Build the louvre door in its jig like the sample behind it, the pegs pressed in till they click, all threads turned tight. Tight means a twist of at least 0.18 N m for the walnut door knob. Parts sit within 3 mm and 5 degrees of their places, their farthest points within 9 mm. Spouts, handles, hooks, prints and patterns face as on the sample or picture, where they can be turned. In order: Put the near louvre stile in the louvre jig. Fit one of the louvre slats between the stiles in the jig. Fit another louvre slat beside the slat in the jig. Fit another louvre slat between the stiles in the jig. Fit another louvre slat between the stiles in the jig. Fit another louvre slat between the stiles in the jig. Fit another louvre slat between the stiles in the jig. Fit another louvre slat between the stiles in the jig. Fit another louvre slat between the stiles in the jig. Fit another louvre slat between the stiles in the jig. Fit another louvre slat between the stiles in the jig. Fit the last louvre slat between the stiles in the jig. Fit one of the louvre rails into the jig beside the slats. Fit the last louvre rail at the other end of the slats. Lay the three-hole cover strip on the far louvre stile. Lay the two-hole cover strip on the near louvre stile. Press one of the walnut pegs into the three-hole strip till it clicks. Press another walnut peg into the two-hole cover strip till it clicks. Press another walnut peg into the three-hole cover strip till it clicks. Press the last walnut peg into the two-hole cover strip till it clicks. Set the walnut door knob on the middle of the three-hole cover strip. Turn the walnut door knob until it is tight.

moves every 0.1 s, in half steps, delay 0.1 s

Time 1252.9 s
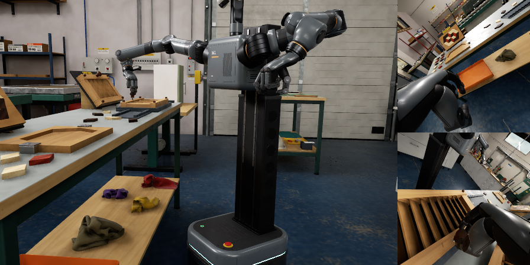C509 R398518772500600497543498410021t517527623i525564625m506565624r486543556e458446756 L559506512500600500599500512012t518473607i526434609m506456575r487460567e629440585

R500512500
hold
R501506498
hold
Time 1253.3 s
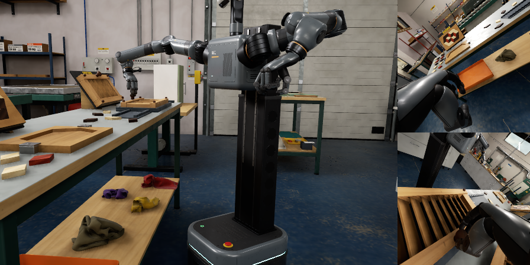C509 R399520772500600497543497410021t517527623i525563624m506565624r486543556e457447756 L559506512500600500599500512012t518473607i526434609m506456575r487460567e629440585

R500506500
hold
hold
Re504506506
hold
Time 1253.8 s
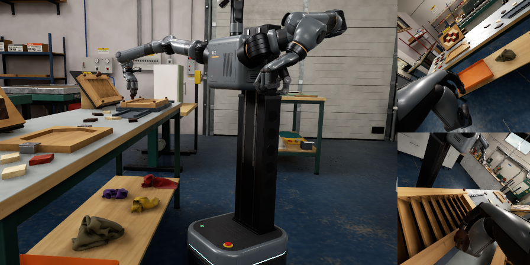C509 R399520772500600497543498410021t517526623i525563624m506565624r486543556e457447756 L559506512500600500599500512012t518473607i526434609m506456575r487460567e629440585

Re508510512
hold
Re507508509
Re508512512
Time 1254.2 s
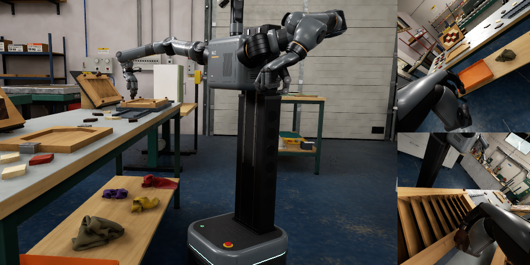C509 R399520772500600497543498410021t517527623i525563624m506565624r486543556e459448758 L559506512500600500599500512012t518473607i526434609m506456575r487460567e629440585

hold
Re505510509
hold
Re507512509
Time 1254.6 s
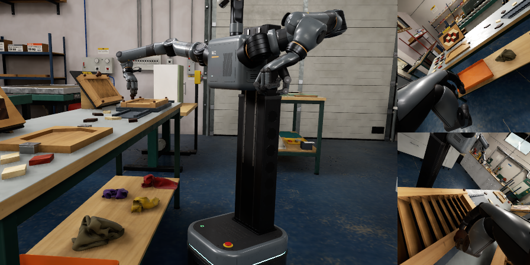C509 R399520772500600497543498410021t517526623i525563624m506565624r486543556e460450760 L559506512500600500599500512012t518473607i526434609m506456575r487460567e629440585

hold
Re507514509
hold
Re507516509
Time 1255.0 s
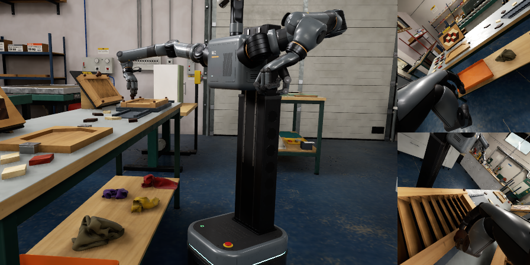C509 R399520772500600497543498410021t517526623i525563624m506565624r486543556e462452762 L559506512500600500599500512012t518473607i526434609m506456575r487460567e629440585

hold
Re507518509
Re509520510
Re509522510
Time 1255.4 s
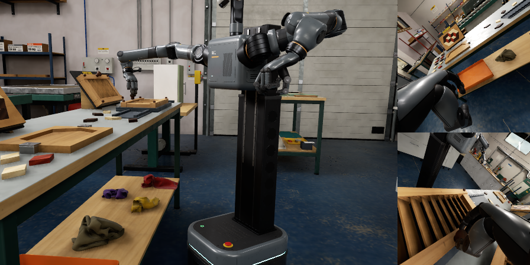C509 R398520772500600497543498410021t517526623i525563624m506565624r486543556e463455763 L559506512500600500599500512012t518473607i526434609m506456575r487460567e629440585

Re507524509
R501506498e509526510
Re509528510
R501508498e507532509
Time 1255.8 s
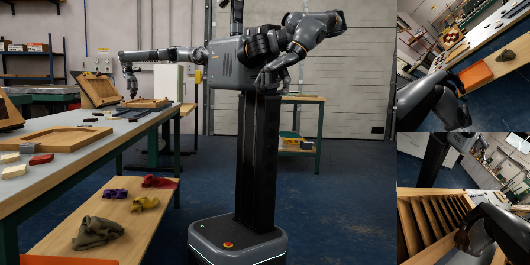C509 R398520772500600497543498410021t517526623i525563624m506565624r486543556e465460765 L559506512500600500599500512012t518473607i526434609m506456575r487460567e629440585

Re505536504
Re504540502
R501506498499516497500e517534511 Le500500500
R500504500499540497500
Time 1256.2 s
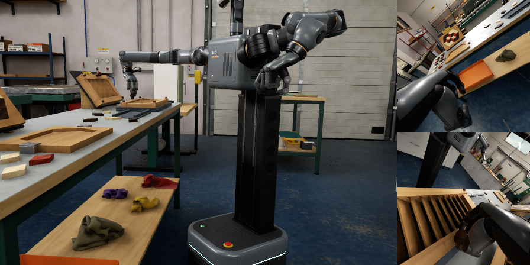C509 R398520772500600497543498410021t517526623i525563624m506564624r486543556e466464766 L559506512500600500599500512012t518473607i526434609m506456575r487460567e629440585

R501506498500560500500i500492497e558510539
R502506496500574500500e576522547
R501506498500584500500
R500506500498594499500
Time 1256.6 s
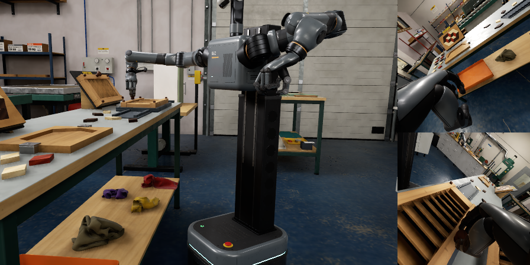C509 R399520772499600498504498400021t516526623i525562624m506564624r486543556e478468773 L559506512500600500599500512012t518473607i526434609m506456575r487460567e629440585

R500506500500604500500
R499506502500608500500e608524527
R499506502498608499500e594544513
R499506502498606499500e575560501
